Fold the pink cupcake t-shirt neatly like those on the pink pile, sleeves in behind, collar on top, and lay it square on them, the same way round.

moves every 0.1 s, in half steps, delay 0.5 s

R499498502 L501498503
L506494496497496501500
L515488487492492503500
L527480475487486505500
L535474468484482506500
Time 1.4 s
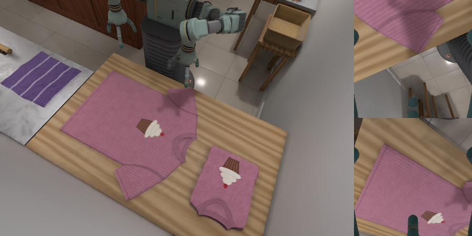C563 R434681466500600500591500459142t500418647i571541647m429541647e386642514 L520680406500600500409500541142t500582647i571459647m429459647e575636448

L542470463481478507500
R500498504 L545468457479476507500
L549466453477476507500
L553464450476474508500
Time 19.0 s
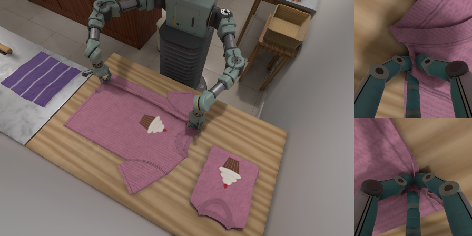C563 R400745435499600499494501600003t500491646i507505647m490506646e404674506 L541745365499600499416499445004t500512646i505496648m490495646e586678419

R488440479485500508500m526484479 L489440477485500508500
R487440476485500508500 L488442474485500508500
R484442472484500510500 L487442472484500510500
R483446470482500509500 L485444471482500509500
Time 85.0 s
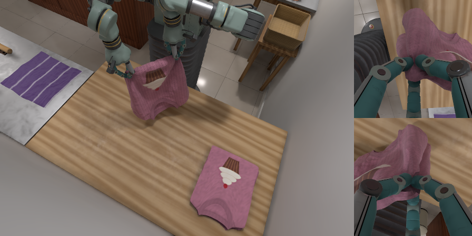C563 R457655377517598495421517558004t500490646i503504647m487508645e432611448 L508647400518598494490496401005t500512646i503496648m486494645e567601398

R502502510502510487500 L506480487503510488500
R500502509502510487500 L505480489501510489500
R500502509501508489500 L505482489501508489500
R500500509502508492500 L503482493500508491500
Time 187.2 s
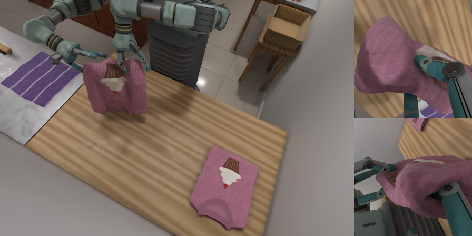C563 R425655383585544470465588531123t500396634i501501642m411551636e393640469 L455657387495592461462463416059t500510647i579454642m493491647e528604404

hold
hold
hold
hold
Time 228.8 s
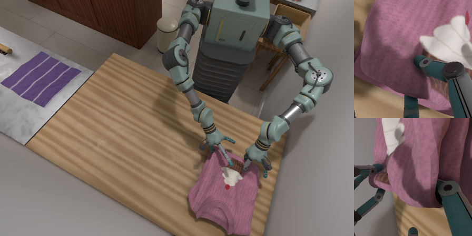C563 R573725314551559438492575565123t500396634i501500642m411551635e507649397 L600724299484588454423460451059t500510647i579454642m492491648e654642373

R504524520505500494500 L505524518
R505514513504500497500 L503514512503500499500
L502506510
hold
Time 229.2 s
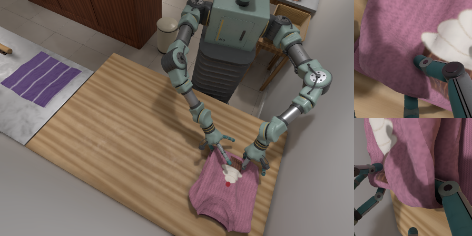C563 R574731318554560442494572569123t500396634i501500642m411551635e506653397 L601729302485590459422463449059t500510647i579454642m492491648e654645373

hold
hold
hold
hold
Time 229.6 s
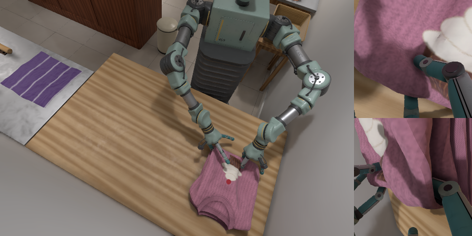C563 R575734320556561443496570571123t500396634i501500642m411551635e505656398 L602733304485590460422465449059t500510647i579454642m492491648e655646373

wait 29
R487498509
R475498515
R464498520
R458498522
R456498523
R453496524
R452496526
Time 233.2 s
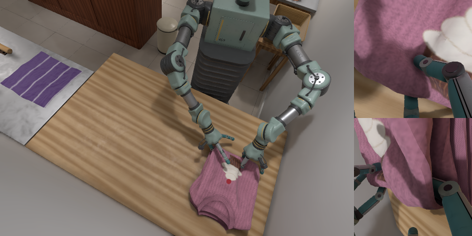C563 R574734320556561443495570571123t500396634i501500642m411551635e504656398 L602733304485591460422465449059t500510647i579454642m492491648e655646373

R449496527
R447496528496500500500
R445494527492500503500
R447490528489500504500
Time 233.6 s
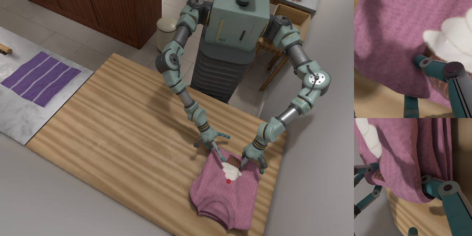C563 R568734323556561443496570571123t500396634i501500642m411551635e499656400 L602733304485591460422465449059t500510647i579454642m492491648e655646373

R453484524488500507500
R460480523484500510500
R466476519480502513500
R470472517478502514500
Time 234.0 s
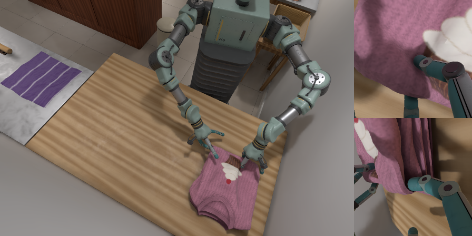C563 R559734327556560443496571570123t500396634i501500642m411551635e488657405 L602733304485591460422465449059t500510647i579454642m492491648e655646373

R475468515478502514500
R479466512478502514500
R482464509478502514500
R485464508479504512500
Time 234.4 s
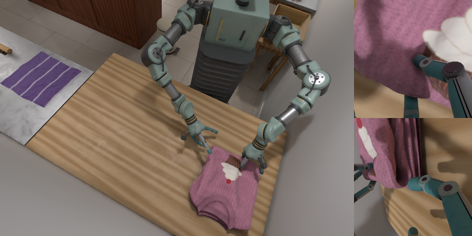C563 R551732330553558438493576565123t500396634i501500642m411551635e481656410 L602733304485591460422465449059t500510647i579454642m492491648e655647373

R485462508480504513500
R488462507480504513500
R490460506481502511500
R493464505481502511500
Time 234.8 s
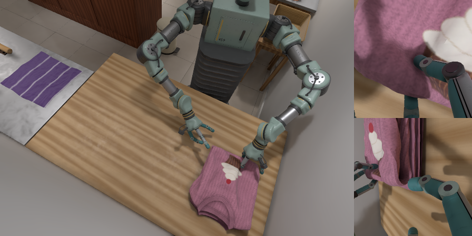C563 R547728332548554431487582555123t500396634i501500642m411551635e476654413 L602733304485591460422465449059t500510647i579454642m492491648e655647373

R495466506484502510500
R497474505
hold
hold
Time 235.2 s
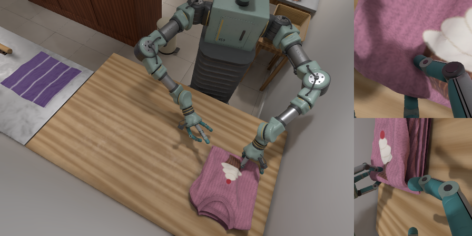C563 R545722333543549425483587547123t500396634i501500642m411551635e474653414 L602733304486591460422465449059t500510647i579454642m492491648e655647373

hold
hold
hold
hold
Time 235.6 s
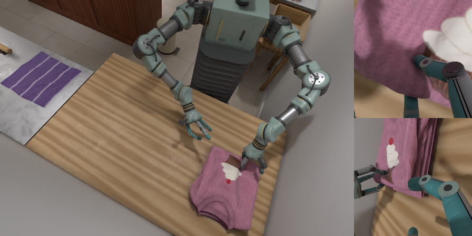C563 R543717333540545420478590539123t500396634i501500642m411551635e473651415 L602733304486591460422465449059t500510647i579454642m492491648e655647373

R502498501
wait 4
R501498503
R501496503t500506504i510506504m512493507
R503486499497502501500t500527512i553531508m523487511
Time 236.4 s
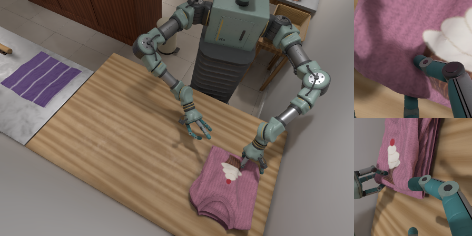C563 R544717333540544420478590539123t500396634i501500642m411551635e473651415 L602733304486591460422465449059t500510647i579454642m492491648e655647373

R505472494496504505500t500522512i561536508m516491510
R507456486495506506500i550529503
R509446482494508508500t500503502i533519494
R510436478493510510500
R513430477492512512500
R512424475492512512500
R513420473492514512500
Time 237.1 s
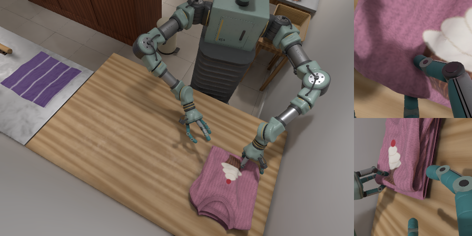C563 R544715333539544419478590538125t500415644i538522652m428542645e473650415 L601733304486591460422465449059t500510647i579454642m492491648e655647373

R511418472491514514500
R513418473491514514500e543444485
R513418473491514514500e537458487
R512420475492512512500e533460492
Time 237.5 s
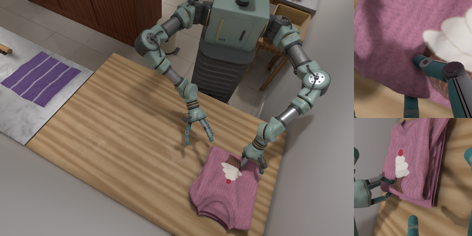C563 R545706329533543416475590536142t500418646i569540647m429541647e478642412 L602733304486591460422465449059t500510647i579454642m492491648e655647373

R512424475492512512500e538460490
R510432478493510510500
R510438480493510510500
R508446484494510508500
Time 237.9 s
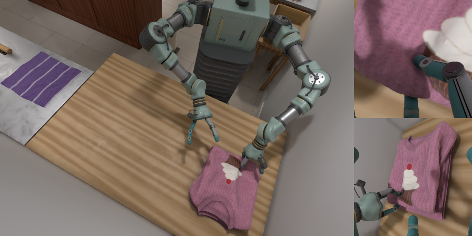C563 R547692323522540411471590533142t500418646i571541647m429541647e486629409 L602733304485591460422465449059t500510647i579454642m492491648e655647373

R507462490
hold
R500490500
hold
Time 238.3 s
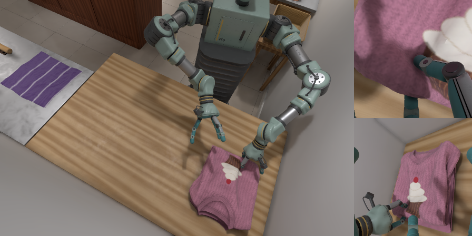C563 R549682319515538409468589532142t500418646i571541647m429541647e490624409 L602733304486591460422465449059t500510647i579454642m492491648e655646373

hold
hold
hold
hold
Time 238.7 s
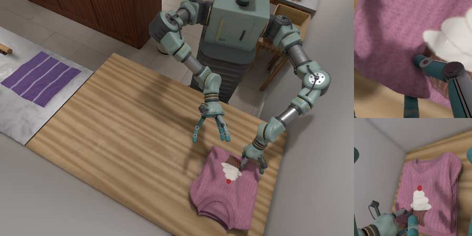C563 R550675317509536407466589531142t500418646i571541647m429541647e494619408 L602733304485591460422465449059t500510647i579454642m492491648e655647373

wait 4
Lt500508499m492500500
Lt500508498
Lt500516503m492499499
Lt500521505m493497499
Lt500521504m494497499
Lt500522502m493496499
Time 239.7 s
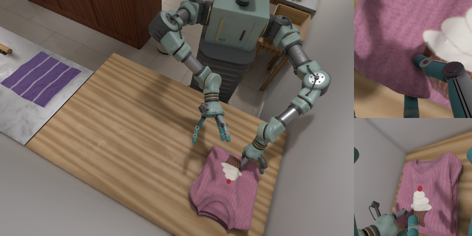C563 R550675317509536407466589531142t500418646i571541647m429541647e494619408 L602733304485591460422465449059t500510647i579454642m492491648e655646373

Lt500522501m492496500
Lt500522499m492495500
Lt500522497m494497500
Lt500521496
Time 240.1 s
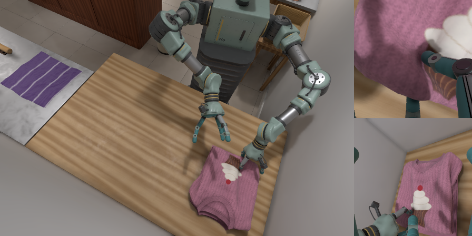C563 R550675317509536407466589531142t500418646i571541647m429541647e494619408 L602733304485591460422465449074t500525649i579454642m484490647e655646373

hold
Lt500510498
Lt500507499
hold
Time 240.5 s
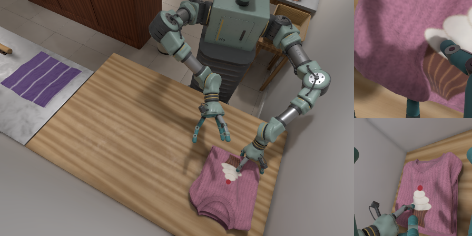C563 R550675317509536407466589531142t500418646i571541647m429541647e494619408 L602733304485591460422465449099t500553651i579454642m476486647e655646373

Lt500505499
Lt500505499
Lt500505499
Lt500505499
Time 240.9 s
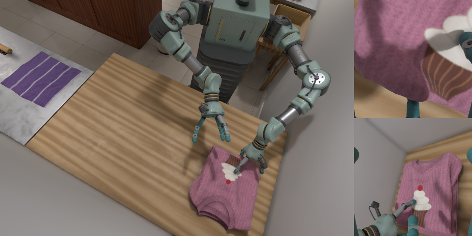C563 R550675317509536407466589531142t500418646i571541647m429541647e494619408 L602733304485591460422465449116t500574647i579454642m472484646e655646373

Lt500505498
Lt500505498
Lt500505498
Lt500503499
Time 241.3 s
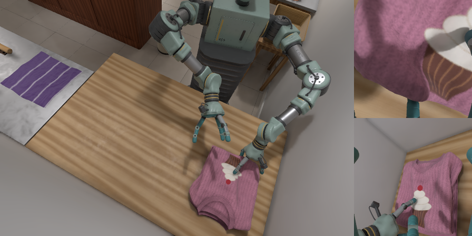C563 R550675317509536407466589531142t500418646i571541647m429541647e494619408 L602733304485591460422465449119t500580646i579454642m472484646e655646373

hold
hold
hold
Lt500499500
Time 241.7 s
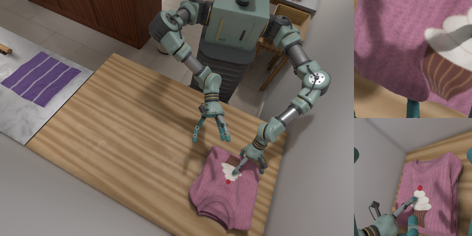C563 R550675317509536407466589531142t500418646i571541647m429541647e494619408 L602733304485591460422465449126t500590643i579454642m472484646e655646373

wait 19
L505496513498498499500
L509494522495498497500
L515492534494496495500e520490505
L516490541492496494500e522494504
L518490546491494491500e522498504
L517488548490494489500e522494506
L516482545491492487500e512490503
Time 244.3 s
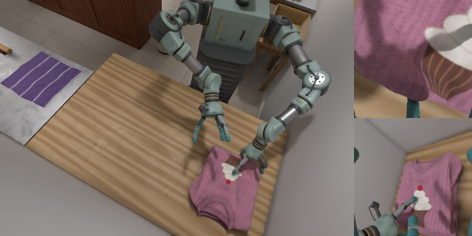C563 R550675317509536407466589531142t500418646i571541647m429541647e494619408 L602733305486591460422465448125t500588643i579454642m472484646e655646373

L512472539491492487500e499478502
L507456532493492488500e490464502
L500444527494492488500e486458502
L496436518495494493500e489458504
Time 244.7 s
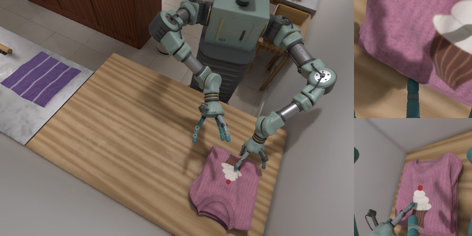C563 R550675317509536407466589531142t500418646i571541647m429541647e494619408 L605732312491589455422466448125t500588643i579454642m472484646e660644374

L492434512493492497500
L489432504493492501500
L486430498492492503500
L483428494492492503500
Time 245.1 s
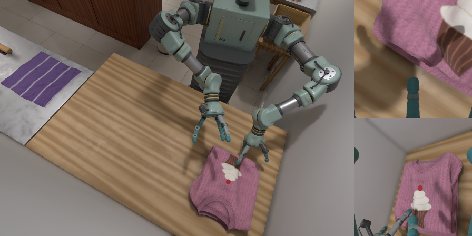C563 R550675317509536407466589531142t500418646i571541647m429541647e494619408 L607726317499587451422469446125t500588643i579454642m472484646e661638375

L482428491492492503500
L481426489489492504500
L484426488489492504500
L486426487489494504500
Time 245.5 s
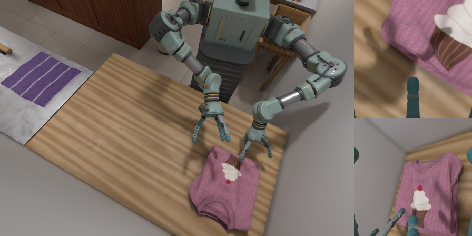C563 R550675317509536407466589531142t500418646i571541647m429541647e494619408 L605716318502585447424467444125t500588643i579454642m472484646e660632376

L489428486491494505500
L490428484490496506500
L491430482490496506500
L491430482490498506500
